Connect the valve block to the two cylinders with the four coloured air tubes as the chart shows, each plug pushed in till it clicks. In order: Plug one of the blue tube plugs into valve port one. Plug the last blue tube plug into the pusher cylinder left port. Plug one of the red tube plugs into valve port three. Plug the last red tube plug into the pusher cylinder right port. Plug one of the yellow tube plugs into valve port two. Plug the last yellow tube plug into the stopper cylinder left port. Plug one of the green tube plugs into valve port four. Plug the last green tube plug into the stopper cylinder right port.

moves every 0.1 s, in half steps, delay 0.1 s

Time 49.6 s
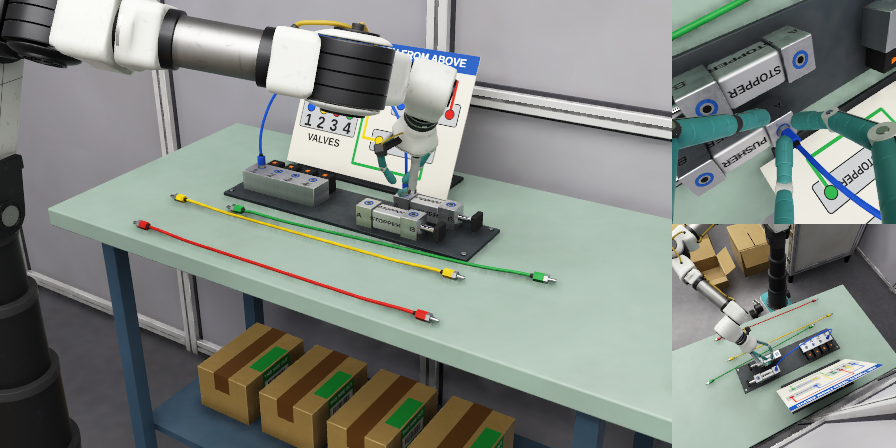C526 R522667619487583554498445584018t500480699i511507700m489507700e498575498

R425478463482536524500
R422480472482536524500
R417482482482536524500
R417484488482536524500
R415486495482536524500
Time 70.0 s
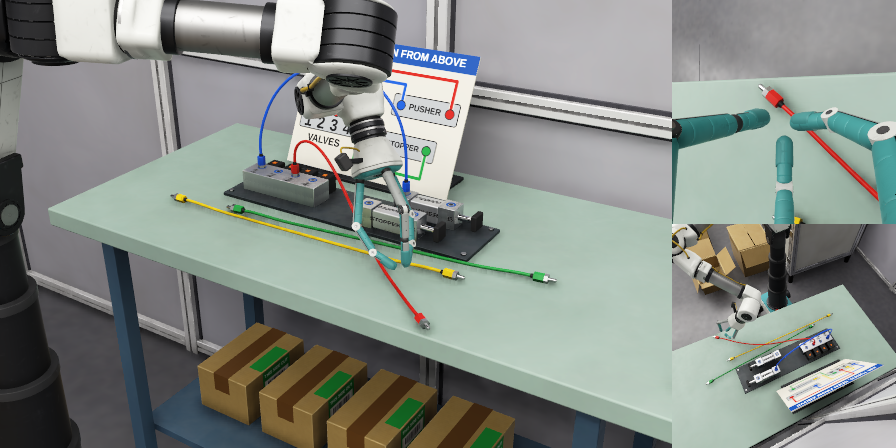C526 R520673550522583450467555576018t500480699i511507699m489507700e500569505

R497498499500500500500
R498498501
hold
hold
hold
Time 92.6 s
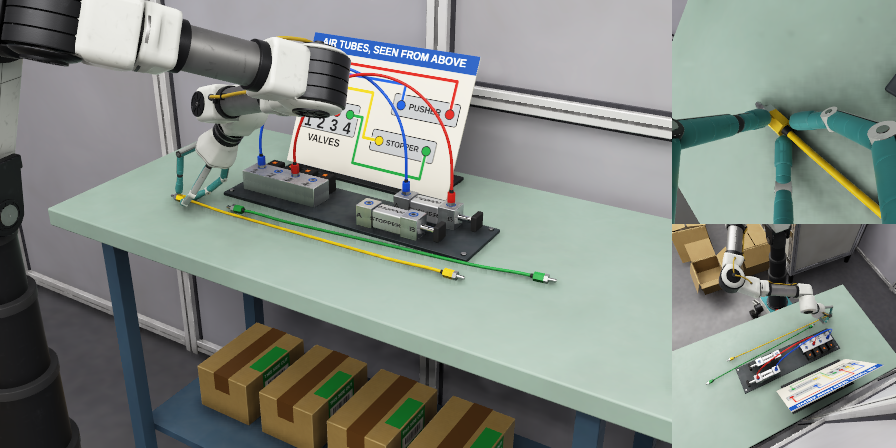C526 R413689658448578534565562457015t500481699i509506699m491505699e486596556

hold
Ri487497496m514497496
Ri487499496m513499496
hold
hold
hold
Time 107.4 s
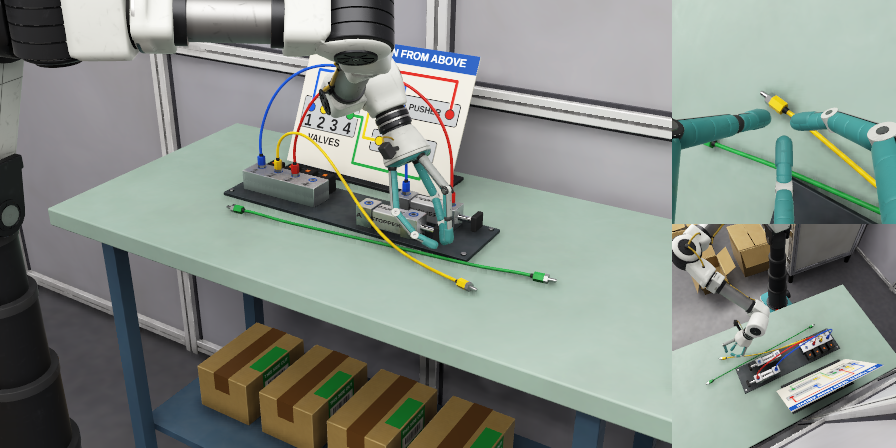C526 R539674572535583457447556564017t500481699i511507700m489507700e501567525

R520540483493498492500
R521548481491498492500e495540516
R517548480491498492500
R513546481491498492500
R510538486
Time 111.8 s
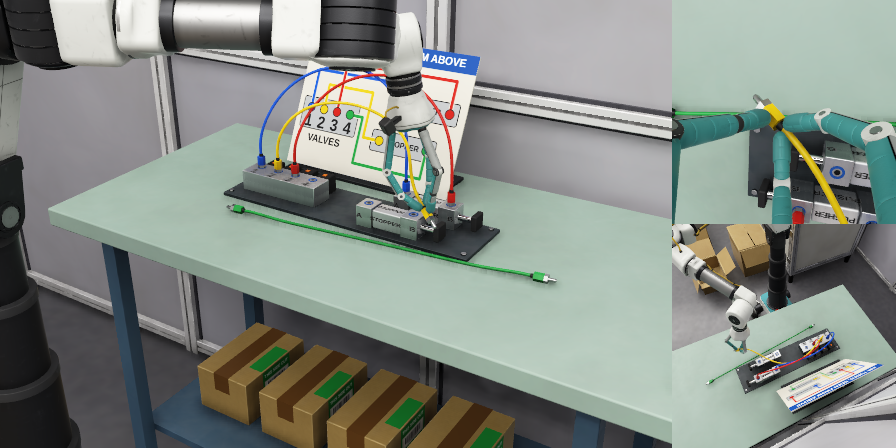C526 R530661588512599499450507587011t500480699i507502698m492502698e500563502

R459480550543510522500
R459486550543510522500
R459490550542508520500
R460494552540508521500
R460498554540510521500
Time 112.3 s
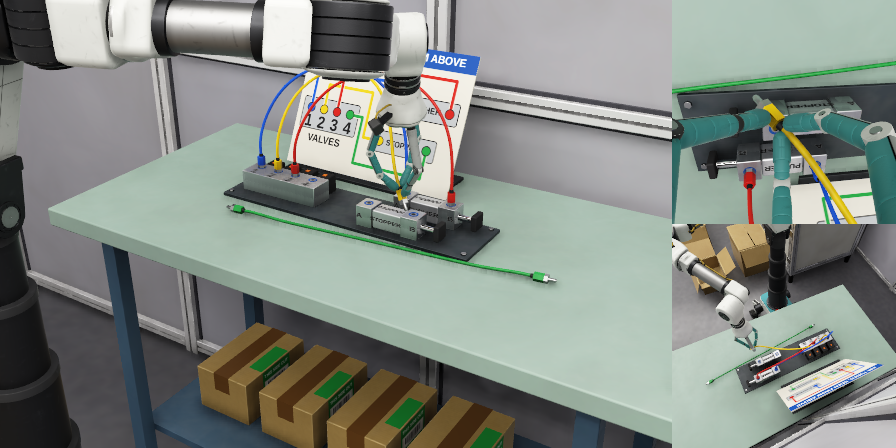C526 R520658602497595530459471586010t500480699i507502698m492502698e498564494

R461502556542510520500
R463508556542510520500
R465512555542510520500
R468518552542510520500
R471522549542508520500
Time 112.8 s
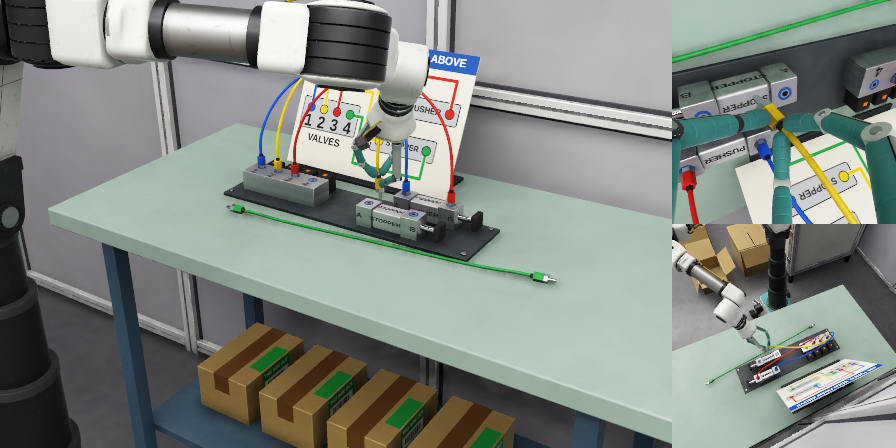C526 R512660617486580559472440575010t500480699i507502698m492502698e498566492

R477522539539508519500
R484520530535510518500
R490516520525508513500
R492510513514504506500
R494502506507502502500
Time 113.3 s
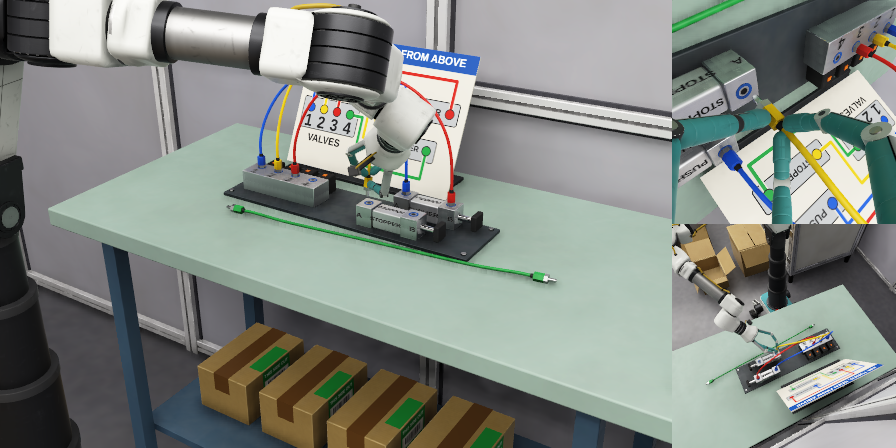C526 R509664624481562576485421560010t500480699i507502698m492502698e498570494

hold
hold
R496496499
hold
hold
R497500497
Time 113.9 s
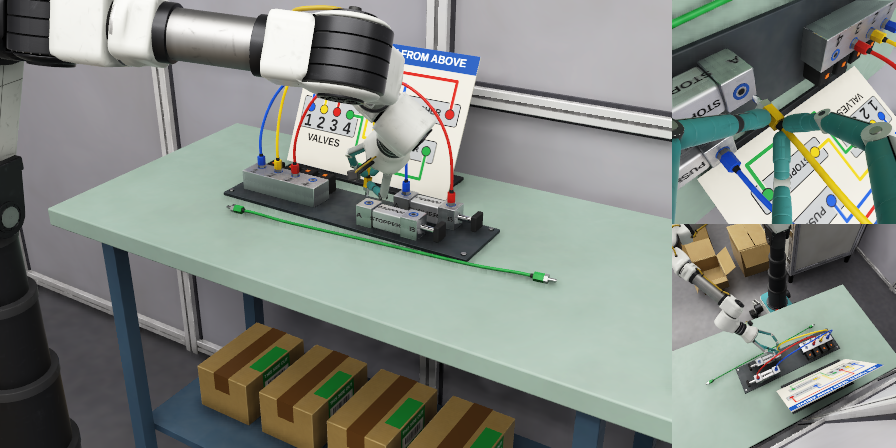C526 R509664625481561577485421559010t500480699i507502698m492502698e498570494

R500504494e502496506
R500508494e502498506
R499508496
R497508499
R497508499
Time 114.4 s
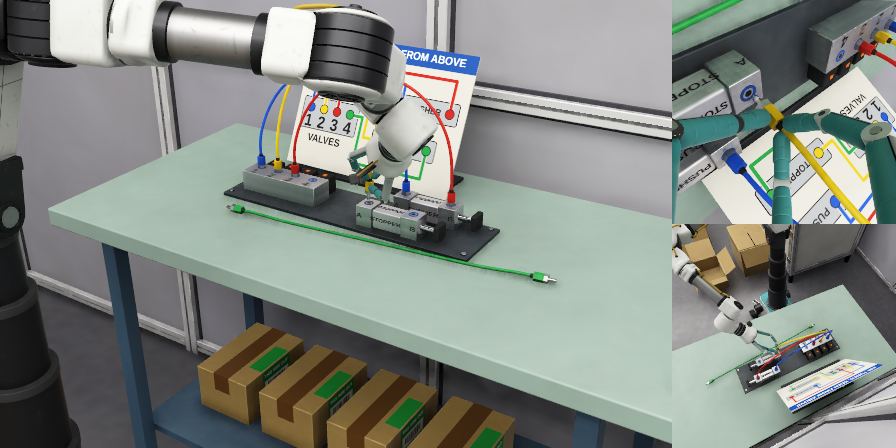C526 R510666624481561577485421559010t500480699i507502698m492502698e498570495

R496506499
R492506500497500499500
R488502502486498496500
R485496505472498492500
R486494509461500489500
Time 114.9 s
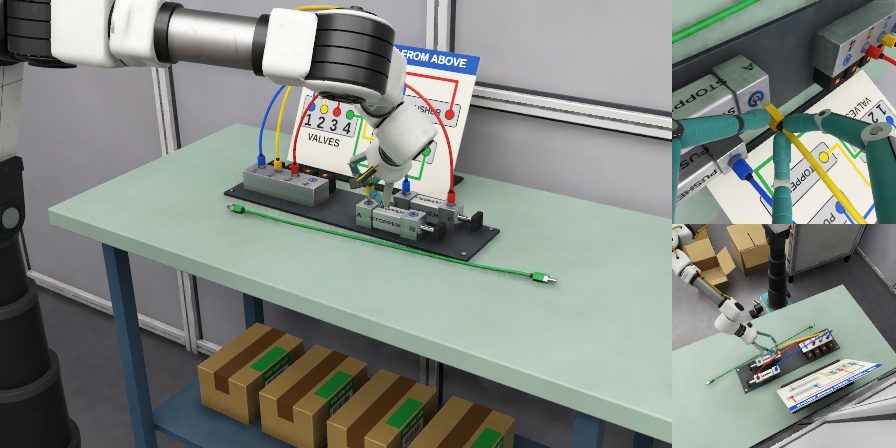C526 R509668624481564574484424562011t500480699i506503698m492503698e499569498

R490494507458502488500
R495496504468502491500
hold
R497500497
R497500497
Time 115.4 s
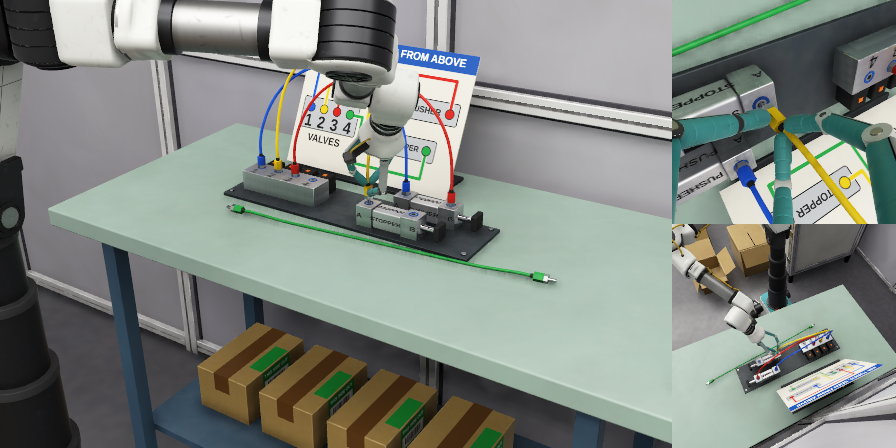C526 R509668624486580558480440578011t500480699i506503698m492504698e500566503

hold
hold
hold
hold
hold
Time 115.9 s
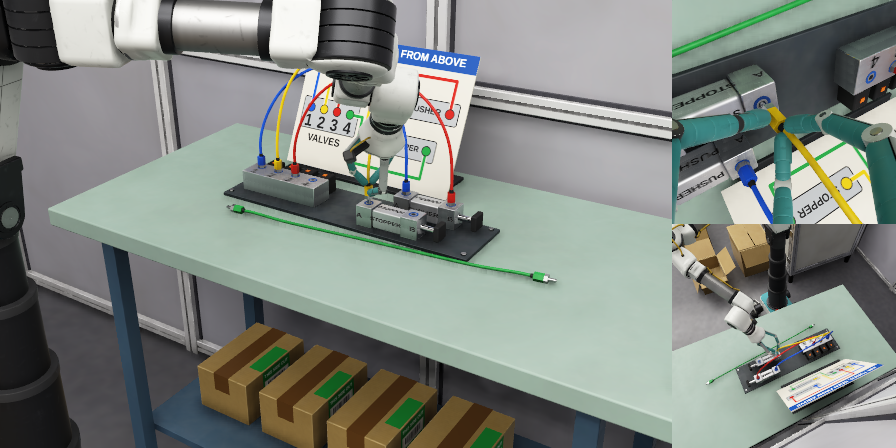C526 R509668624486580558480441578011t500480699i506503698m492504698e500566503

hold
R496504495
R496508495
R498514492
R496520493
R496524495
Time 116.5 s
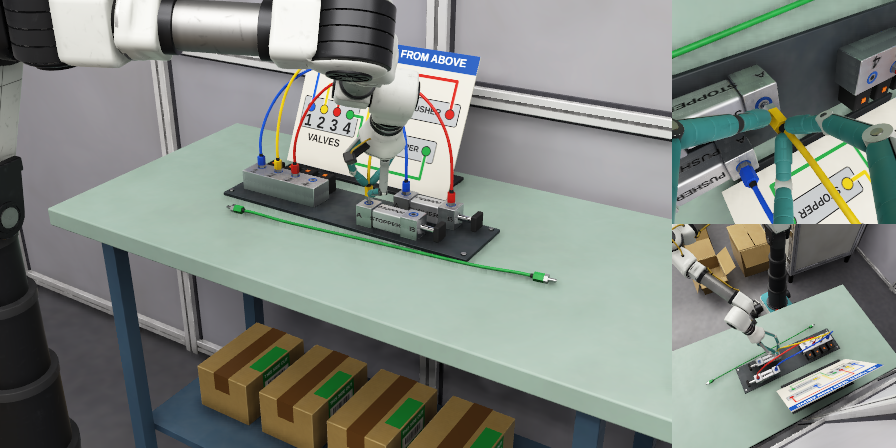C526 R509669624486580558480440578011t500480699i506504698m492504699e500566503

R494526494
R494530494i486495495m515493494
R494534494i486493495
R496532493i487493495m515492494
R497530490i487493496
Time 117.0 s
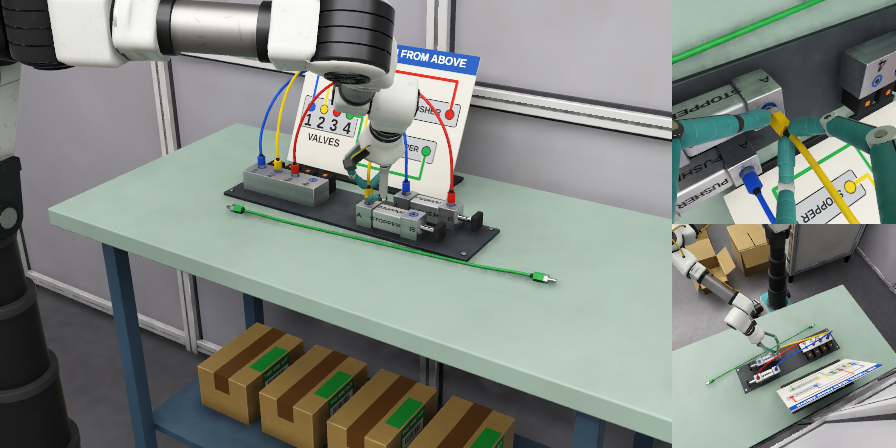C526 R509671624486579559480439577015t500480699i506508698m491508698e500567504

R498528488m516491495
R496524489
R496514493
R496500499
R495488506
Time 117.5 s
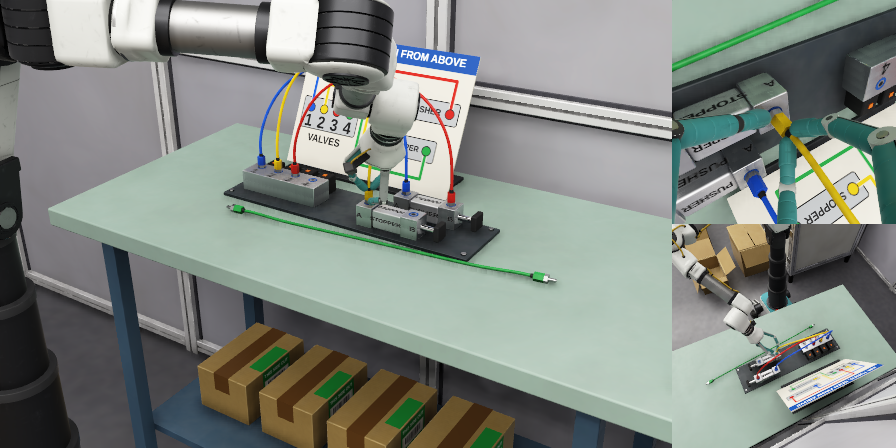C526 R509672623486580559480440577015t500480699i506508698m491508699e500567503

R495486504
Ri486497496m515496495
R496492499i486499496m515498495
hold
hold
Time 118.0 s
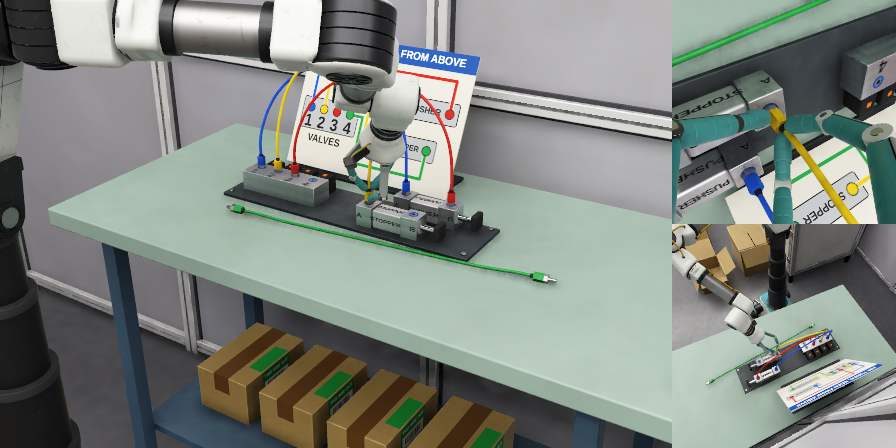C526 R509671623486581557480441578012t500480699i506504699m491504699e500567503

Ri507504500m496502500
Ri510506500m495503500
Ri510506499m493504500
Ri504502500m497502500
Ri498498501m501500500
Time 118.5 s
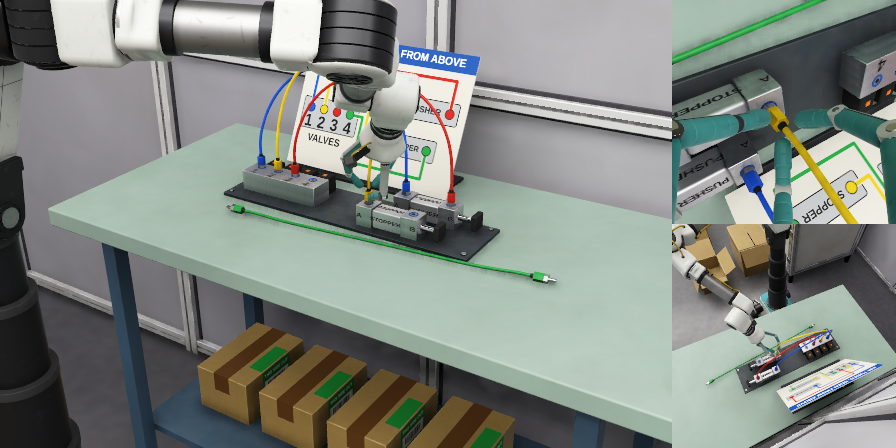C526 R509670623486581558480441578024t500480699i516509698m485507699e500567503

Ri496497501m503499500
R496498499i496498501
hold
hold
hold
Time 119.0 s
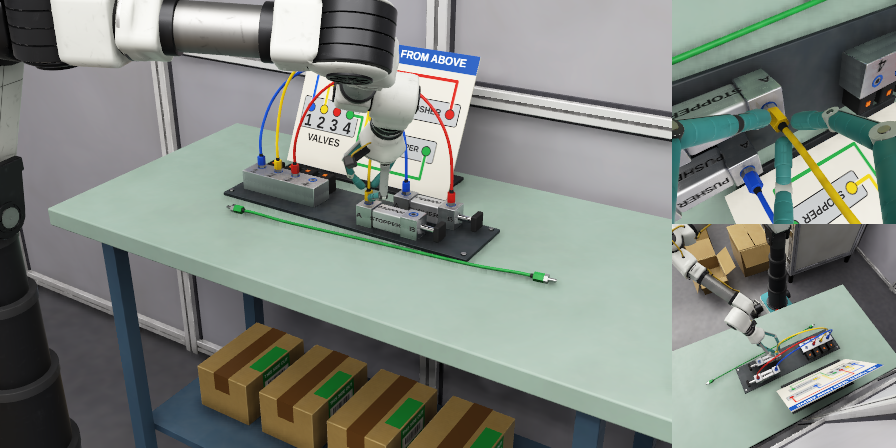C526 R509670623486581558480441578018t500480699i511507700m488506699e500567503

hold
hold
R494496500
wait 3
R496496493
R496492487500502500500
R494488475497506503500
R492482467494512508500
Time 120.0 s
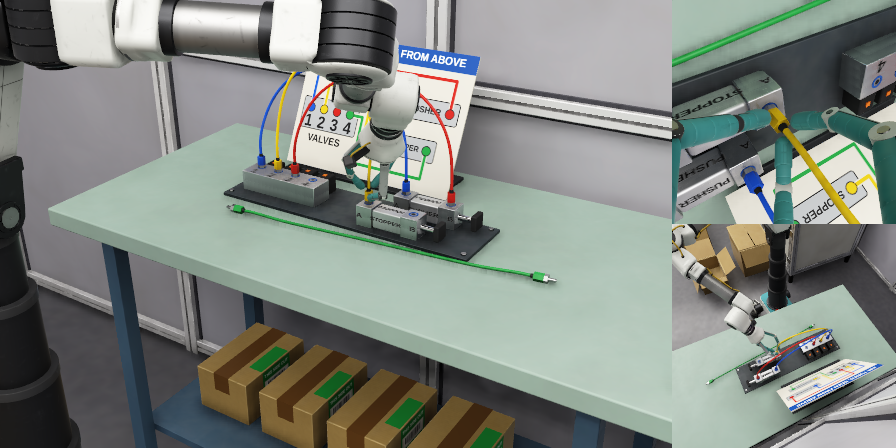C526 R509670622486581558481441578018t500480699i511507700m488506699e500566501

R488480462490522514500
R482478462485530519500
R476476463482534522500e494490475
R468476470482534522500e496488480
R462476478482534522500
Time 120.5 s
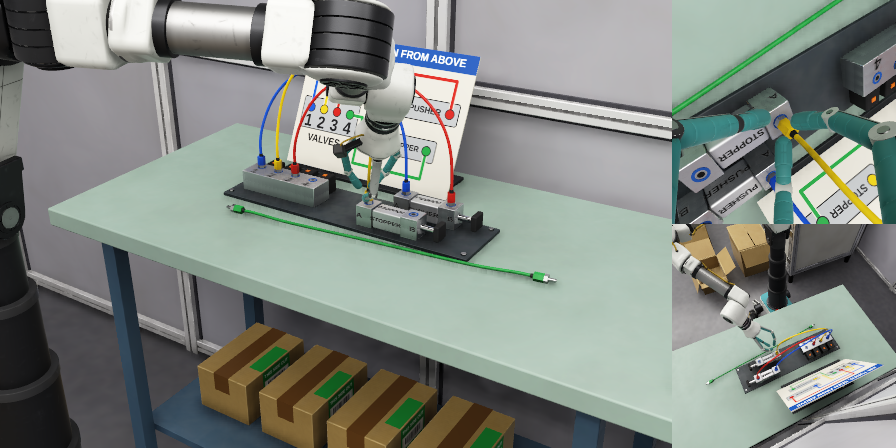C526 R506666614486584552504448585018t500480699i511507700m488506699e498565494

R456478487482534522500
R453480496482534522500
R451482503482534522500
R452486509482534522500
R452488513482534522500
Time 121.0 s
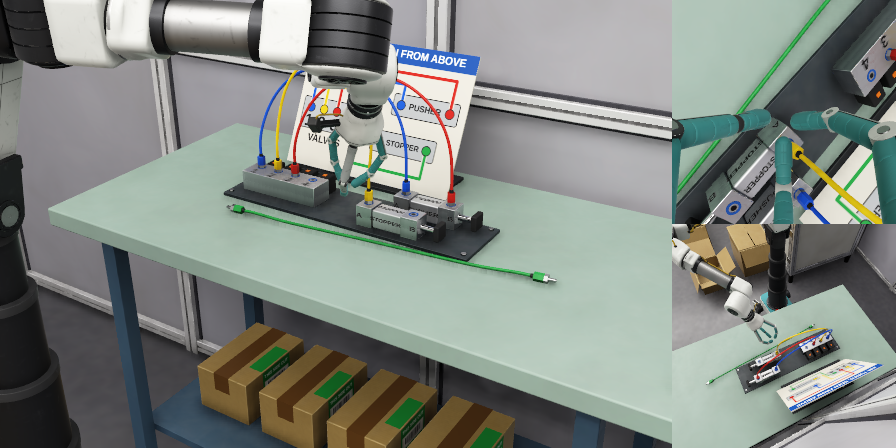C526 R497662611484588544535463586018t500480699i511507700m488506699e499564495

R453490517482536522500
R453490519482534522500
R455492523482534522500
R455492523482534522500
R455494524482536522500e507492544
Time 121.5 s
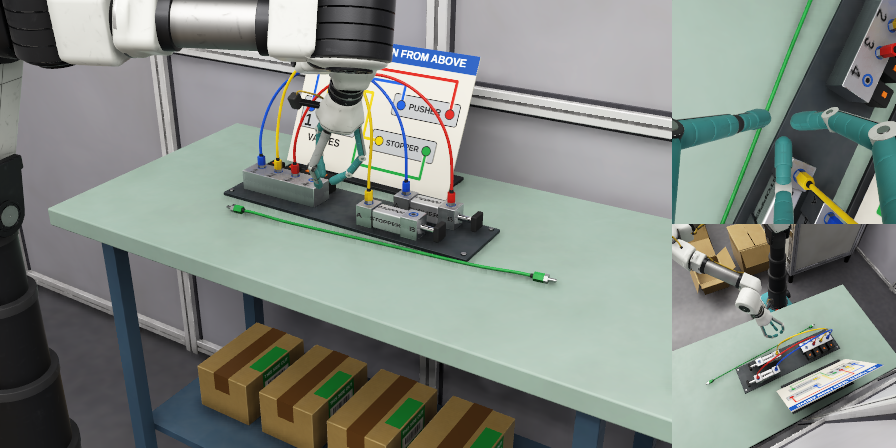C526 R487661615479591536562484577018t500480699i511507700m488506699e500563503

R455496524482536522500e506492544
R458498528484534522500e506492546
R460500527484534522500
R460502527482534522500
R460504527482534522500
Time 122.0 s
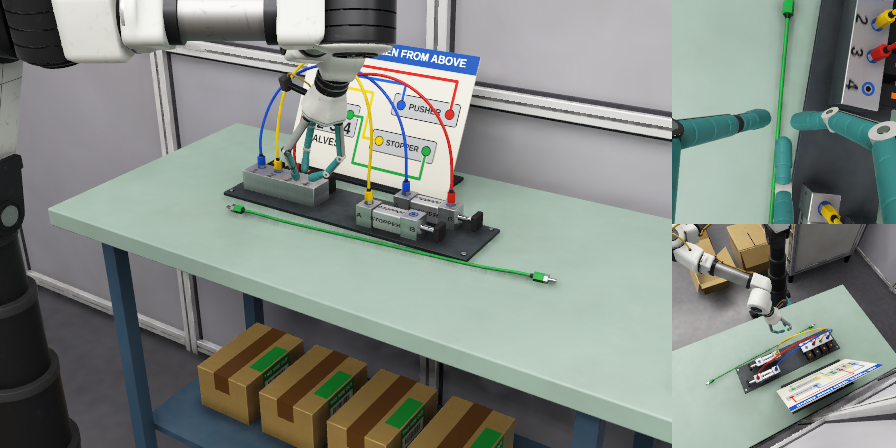C526 R477661621472591530582506558018t500480699i511507700m488506699e501561514

R461506529482534522500
R461508529482534522500
R461510529484536522500
R463512528484536522500
R464516526482536522500
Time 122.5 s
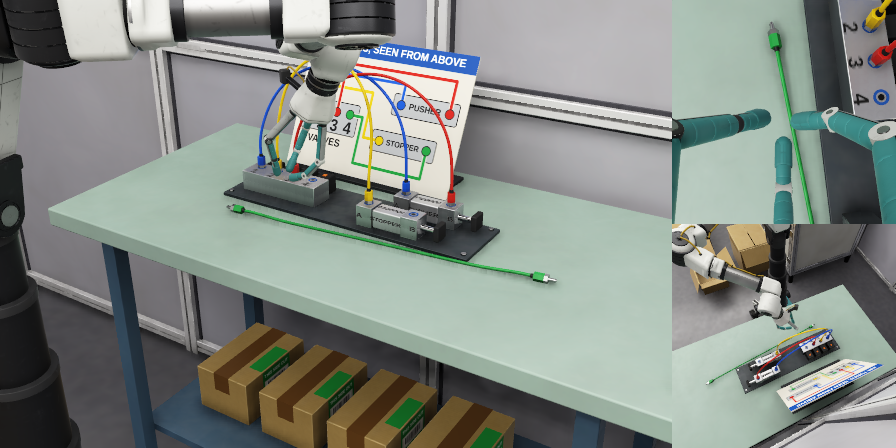C526 R469663627464589526591528531018t500480699i511507700m488506699e501562524

R465518528482534522500e497504543
R467522527484534522500
R468524525484534522500
R469528520482534522500
R472530519482536522500
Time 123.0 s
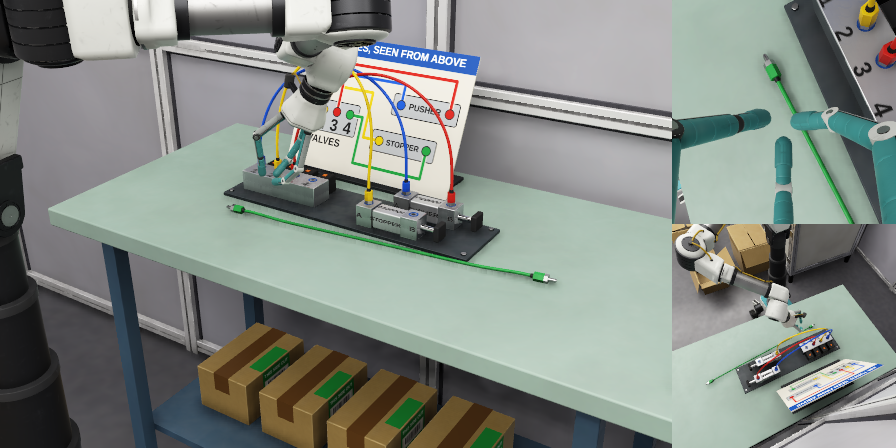C526 R461668633455586525589546502018t500480699i511507700m488506699e500564534

R472534519482536522500
R473536515484534522500
R477534513486534521500
R480530508485530519500
R483522507490522514500
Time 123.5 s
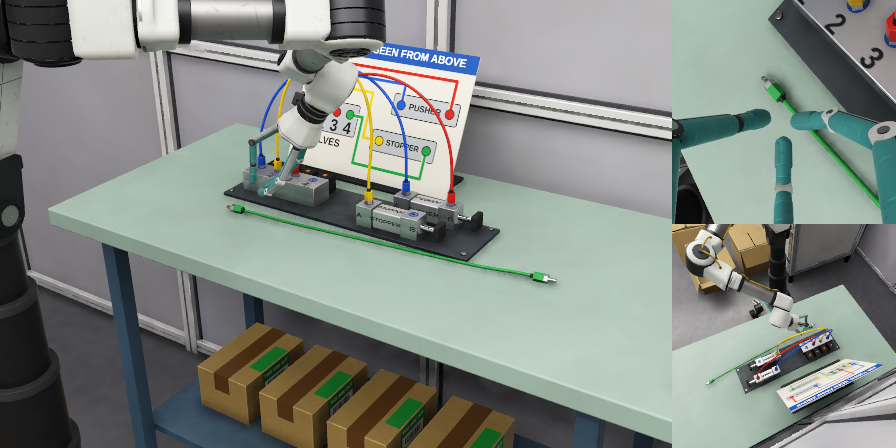C526 R455675637447581527576559472018t500480699i511507700m488506699e498570539

R489514504494512506500
hold
R496502499500502500500
hold
hold
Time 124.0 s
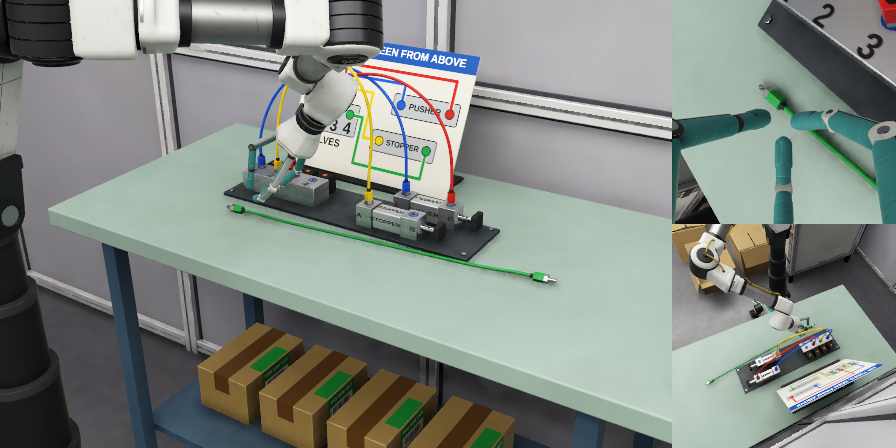C526 R454678638446579528571561464018t500480699i511507700m488506699e498571540

R497496499500500500500
R496498499
R489504504
R480512508500502500500
R467524515501504502500e493512523
R460534519501506502500
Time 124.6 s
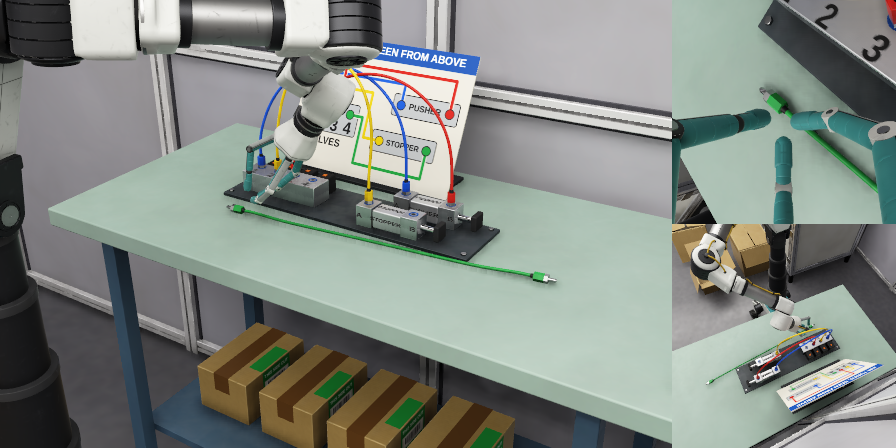C526 R451681640445579528570561463018t500480699i511507700m488506699e497572543

R462538518
R469538514501504502500
R482530508
R489520504
hold
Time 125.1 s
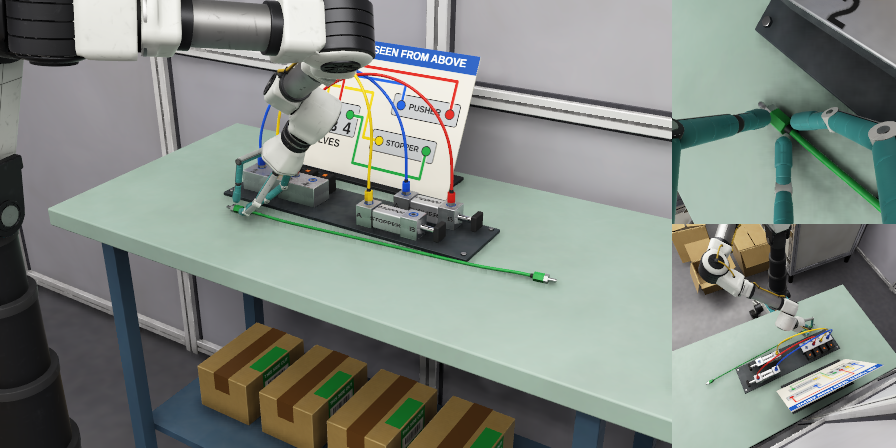C526 R445688643445578530568563462018t500480699i511507700m488506699e495577548

hold
Rm501501501
R497500499i501502501
Ri502503501m501502502
Ri502504501m500503502
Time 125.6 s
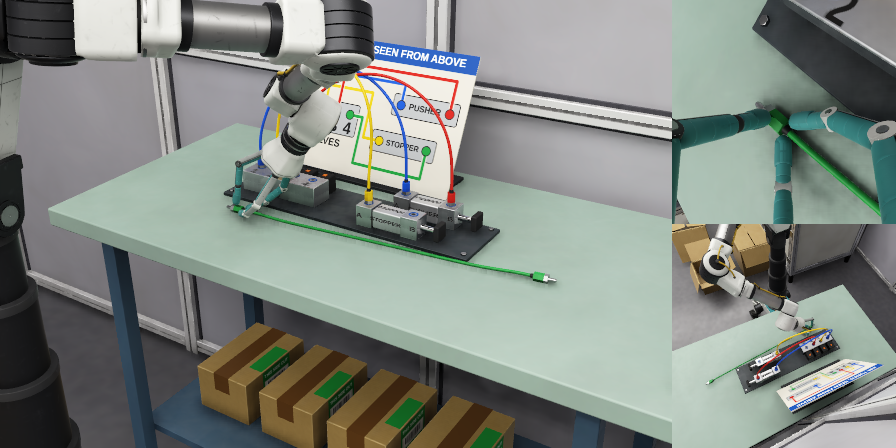C526 R445689643445578530568563462017t500480699i511506699m489505700e495577548

Ri502505501m500504501
Ri502506502m499505501
hold
Ri484491495m515492494
Ri484490494m517491493
Ri486492495m514491494
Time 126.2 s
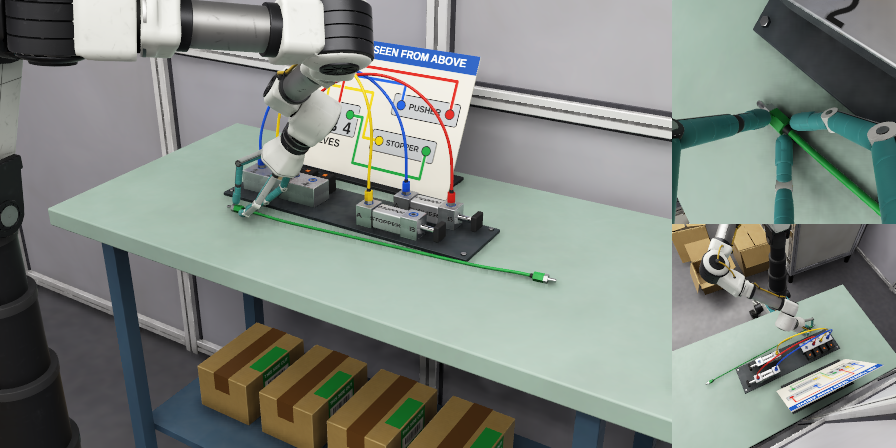C526 R445689643445578530568563462012t500480699i508504699m492503699e495577548

Ri488499496m513498495
Ri488501497m513500496
hold
hold
hold
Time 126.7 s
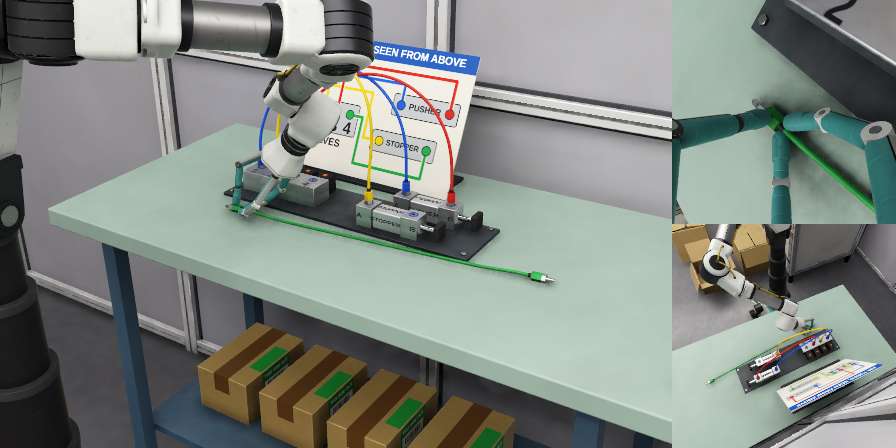C526 R445689643445578530568563462011t500480699i508502699m492502699e495577548

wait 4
R497498499
hold
hold
R499480498
R503462495
R510444493
R513440488
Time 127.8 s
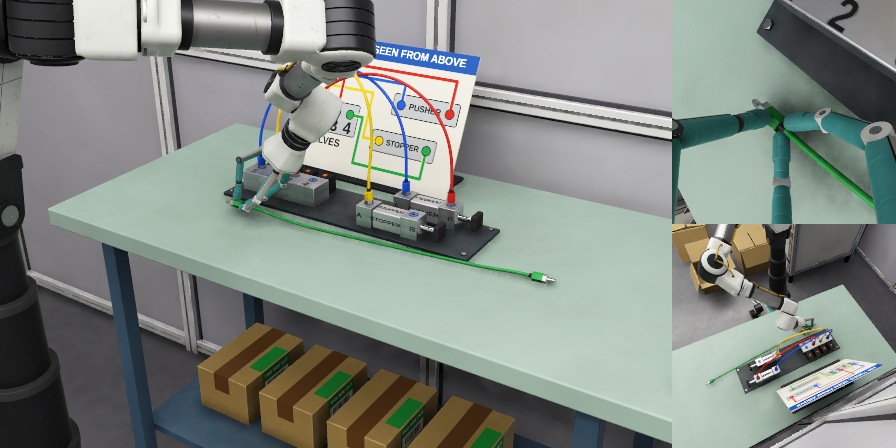C526 R446685643445578530568563462011t500480699i508502699m492502699e496576547

R510454491
hold
hold
hold
hold
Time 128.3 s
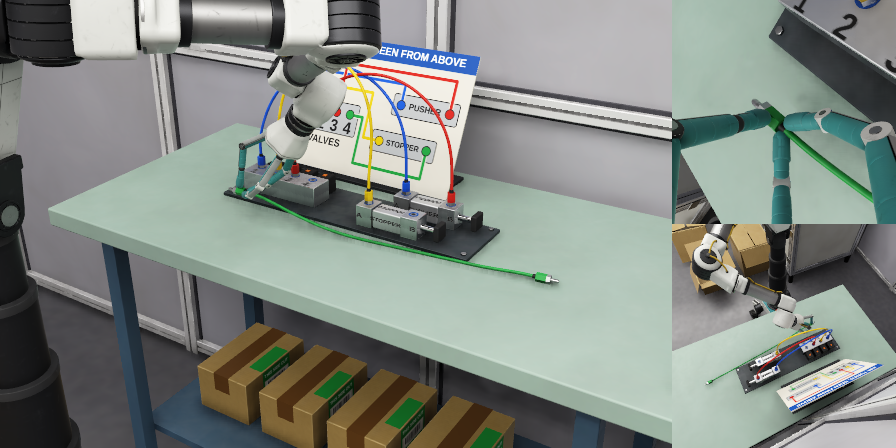C526 R448679641445578530568563462011t500480699i508502699m492502699e497572543

R497490499502496493500e501486502
R500482500503490484500
R502472499504484474500
R504464499504478465500
R507458496506476460500
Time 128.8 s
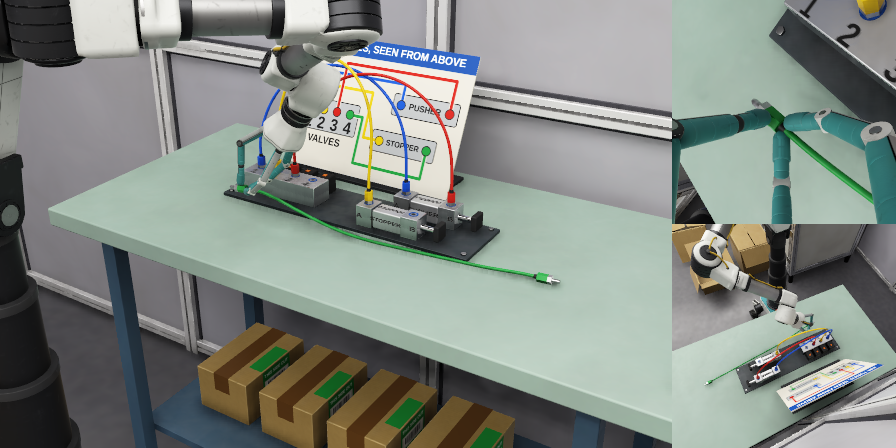C526 R450675641454584528579554469011t500480699i508502699m492502699e497565544

R509456495506476460500
R509458495506476460500e501466496
R510458497506476460500e501478496
R512460498506476460500e501480496
R514460498506476460500e501486491
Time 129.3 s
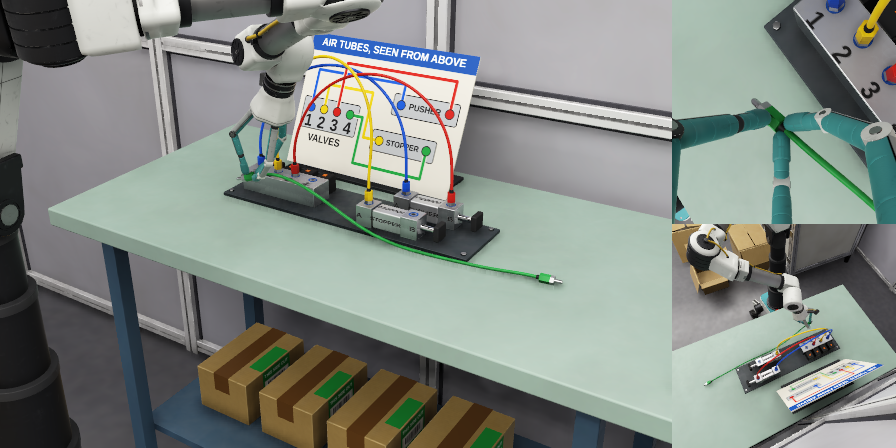C526 R454667640476594525595528488011t500480699i508502699m492502699e497556545

R516464497506474460500e503500489
R518466497506474458500
R521468500506476460500
R521474502506476460500
R525478507506476460500e502506499
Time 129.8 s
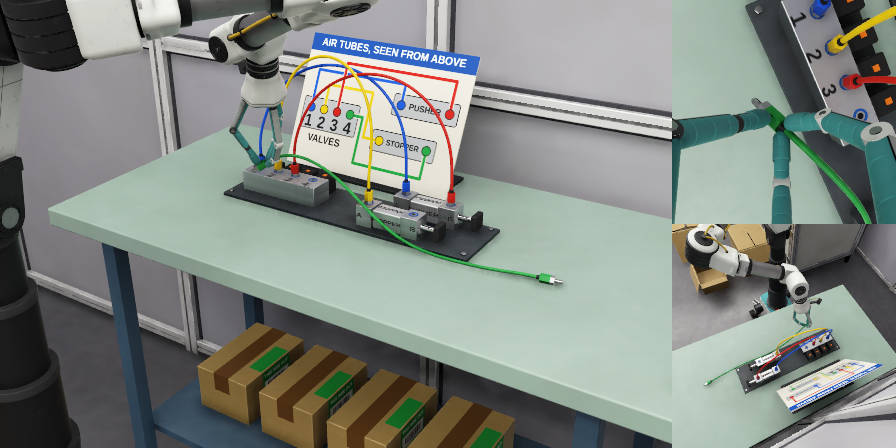C526 R461660640500596528600497508011t500480699i508502699m492502699e497555544

R528484508506476458500e504520499
R528490510506476460500e503518501
R527496513506476460500e499514509
R526500517506474460500e499514511
R526504517506474458500
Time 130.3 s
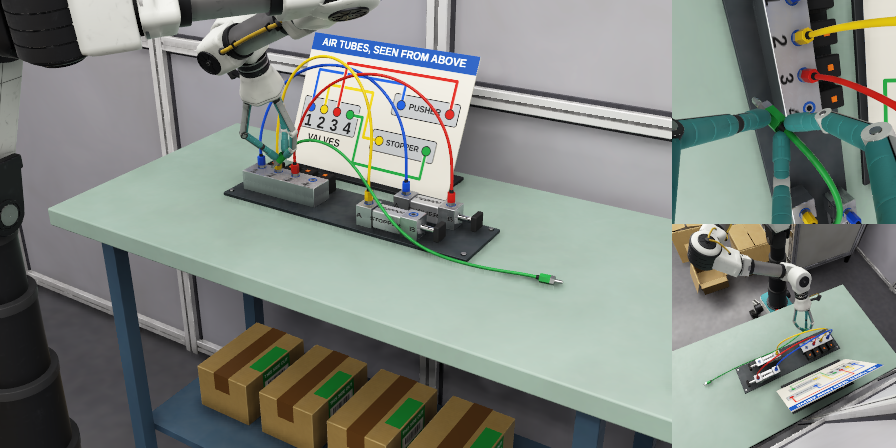C526 R469658643523591535591467526011t500480699i508503699m492502699e497558547

R527508519508476458500
R525510519508476460500e499554503
R523514520508476460500e501562496
R523516520506476460500e497562499
R521516521506474460500e496558499
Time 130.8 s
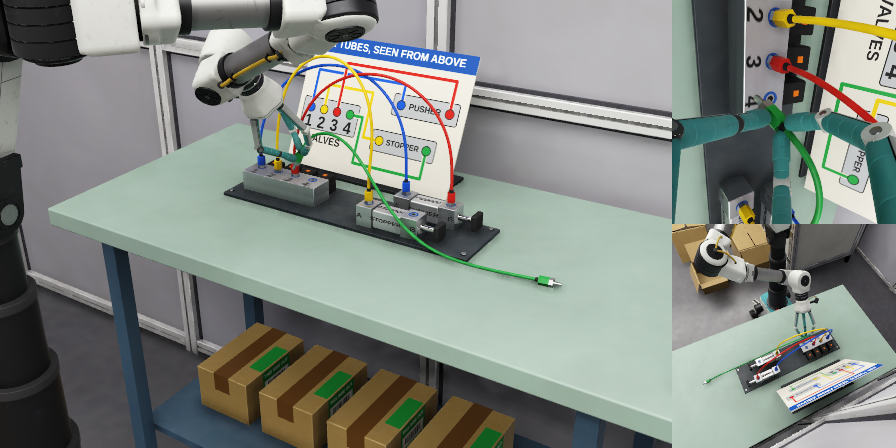C526 R476660648540580545572442538011t500480699i508503699m492502699e496565549

R515516521506474460500e495556497
R511516515508476460500e496556493
R507514510508478464500e495552491
R506510506505484475500e495542491
R501506504504490486500e498524492
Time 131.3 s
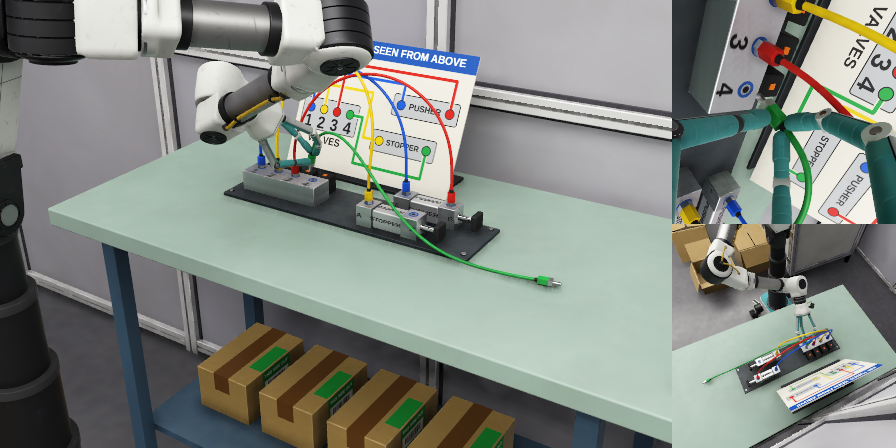C526 R480663653552564556545423545011t500480699i508503699m492502699e495577549

R501502502502496493500
hold
hold
hold
hold
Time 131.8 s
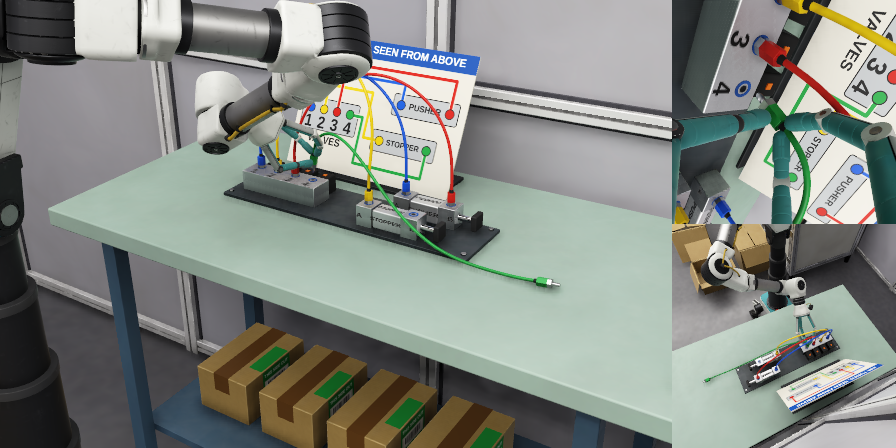C526 R481664654553561559540421546011t500480699i508503699m492502699e494580549

hold
R498502494
R497508490
R496512489
R497512490
R498512494
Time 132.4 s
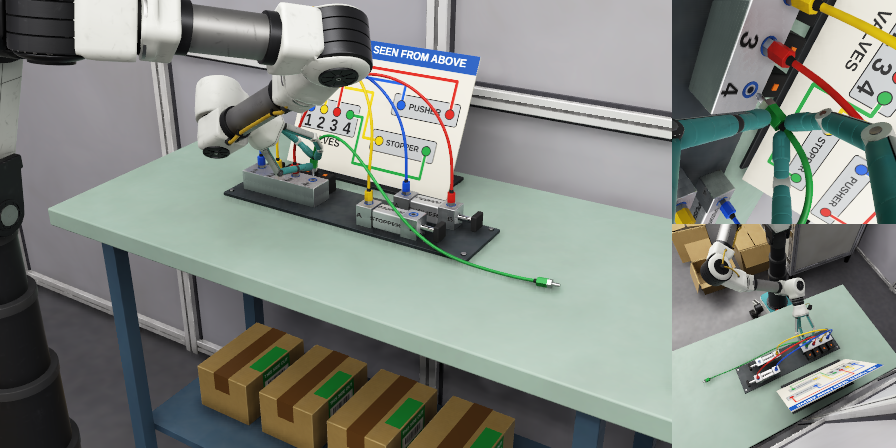C526 R481666652553561559540421546011t500480699i508503699m492502699e494581548

R497510499
R496508501
R493506504498500501500
R492502507488500510500
R491496511477500520500e504464511
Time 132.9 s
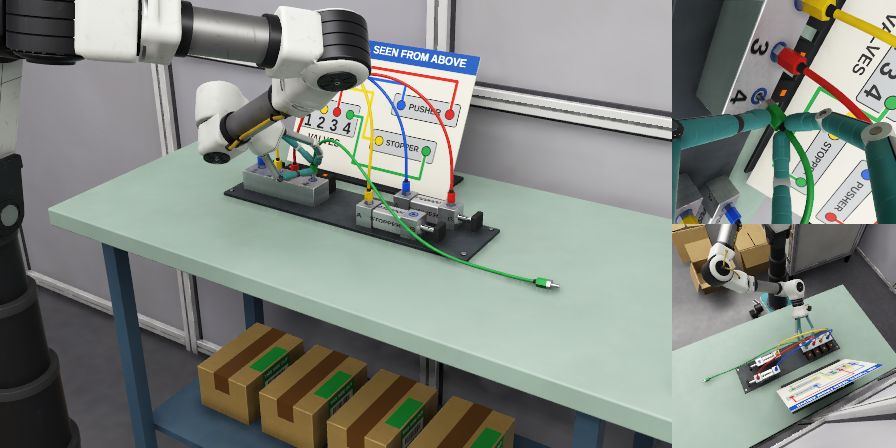C526 R480669652552563557542422548011t500480699i508503699m492502699e494582549

R495494510469500529500e505450511
R496494508469500529500e505446511
R499496503477500522500
R498498501
hold
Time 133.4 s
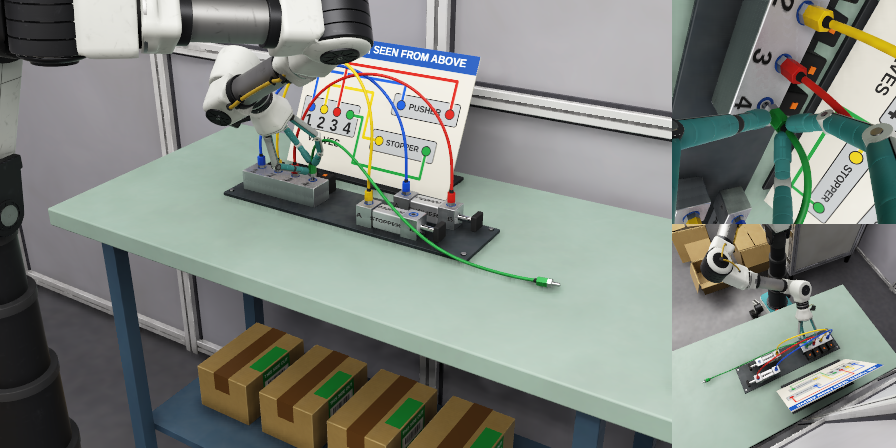C526 R479669653540580544553440560012t500480699i508504699m492503699e495573551

hold
hold
hold
hold
hold
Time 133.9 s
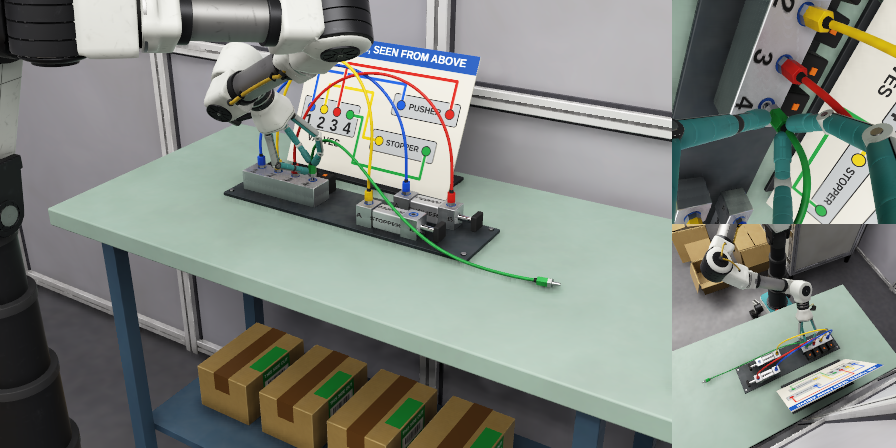C526 R479669653540581544554441560012t500480699i508504699m492503699e495573551

hold
hold
R495504497
R495506497
R494512495
R495518497
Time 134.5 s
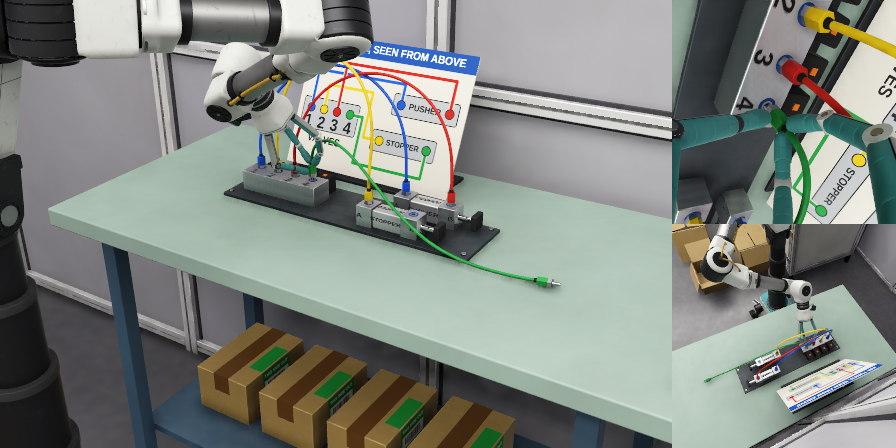C526 R479669653540581544554441560012t500480699i507505699m492504699e495573551

R495524497
R495526497m513496495
R496530495i489494496m513494495
R496532495i490492496m514491495
R496528495
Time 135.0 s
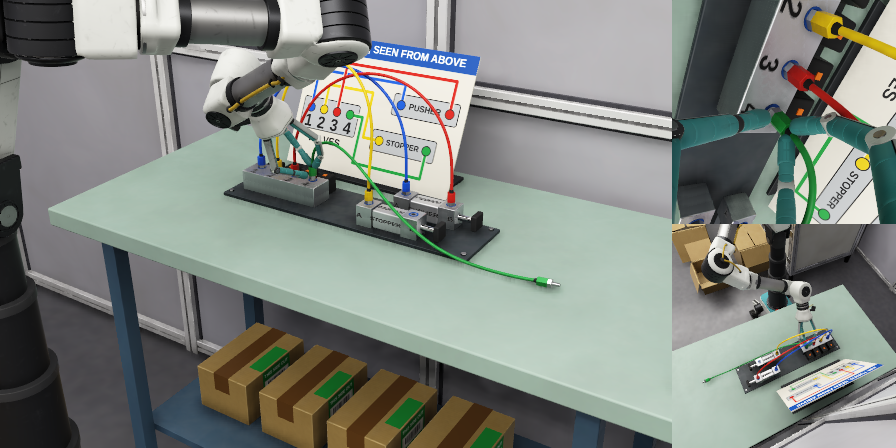C526 R479672653540580544553440560015t500480699i507508699m491507699e494576551

hold
R494522494
R494520494
R496510495
R498498501
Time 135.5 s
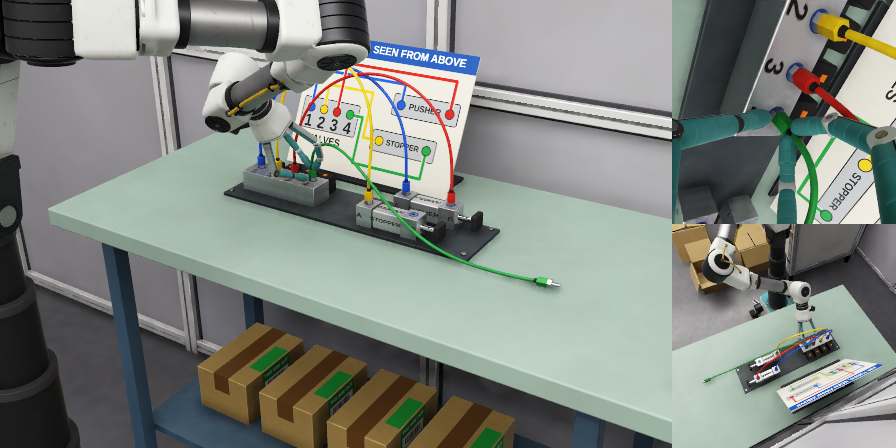C526 R479672652541580545553440559016t500480699i507510699m492509699e494576551

R501490502
R501488502498500501500
R498490501i489495496m513494495
Ri489498496m512497496
Ri489499497m512498496
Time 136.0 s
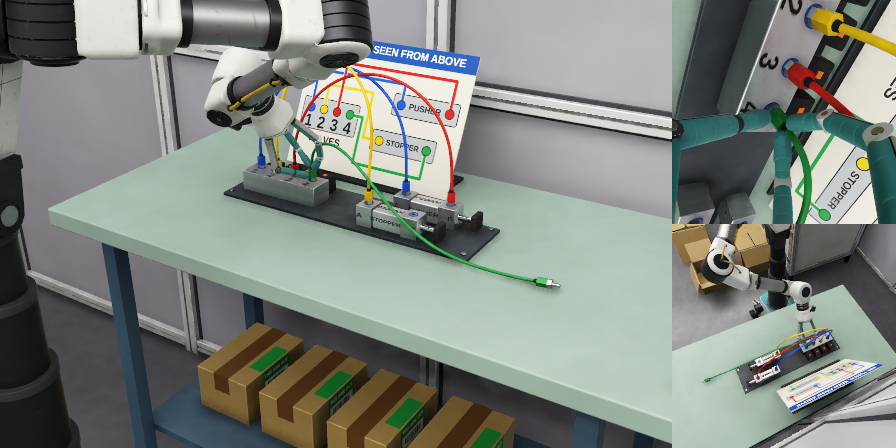C526 R479671653540581544554441560011t500480699i508504699m493503699e494575551

hold
hold
hold
Ri503502500m495503500
Ri504503500m491505500
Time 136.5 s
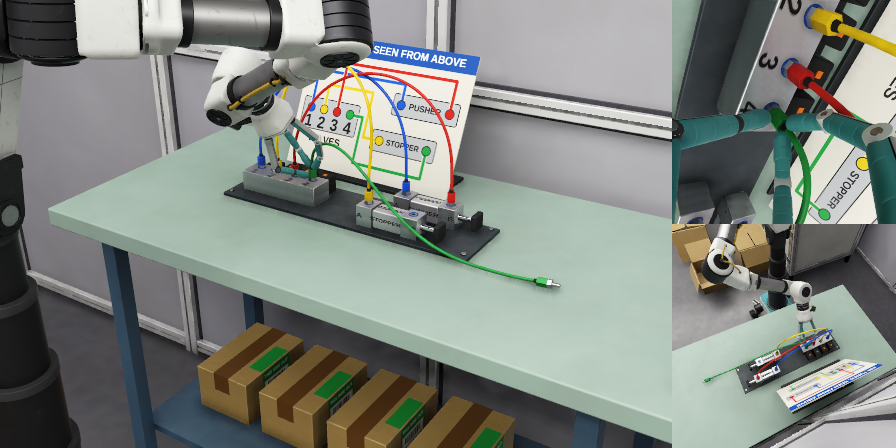C526 R479671653540581544554441560012t500480699i508504700m492503699e494575551

Ri506503500m490506499
Ri503502500m495503500
Ri500501500m502500500
Ri499500500m505498501
hold
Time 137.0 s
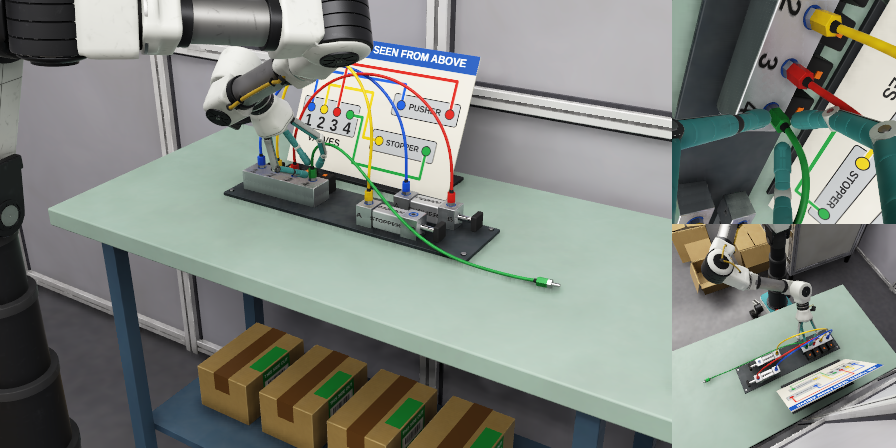C526 R479671653540581544553441560020t500480699i512507699m485508699e494575551

hold
Rm501500500
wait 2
R491488490e504492492
R483478478e508484485
R478458457496494499500
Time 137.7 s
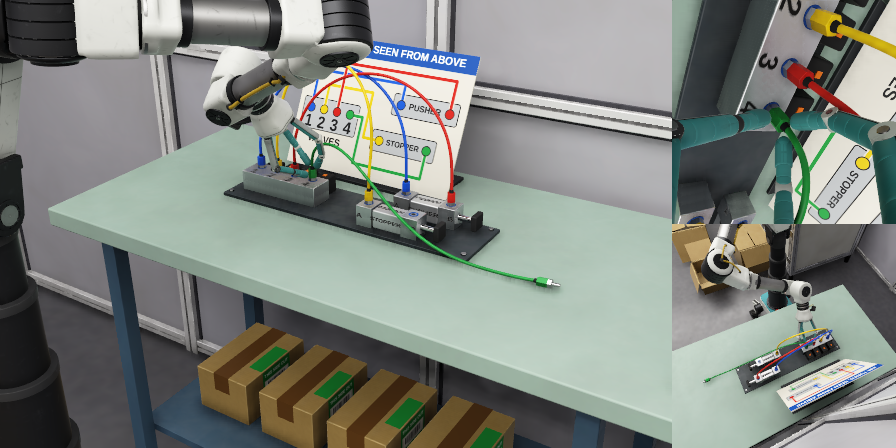C526 R479670652540581544553441560018t500480699i511507699m488507700e495574550

R480444435489488499500
R491432419479480498500
R506428412472474498500
R527432412468470498500e521432412
R542438413468468498500
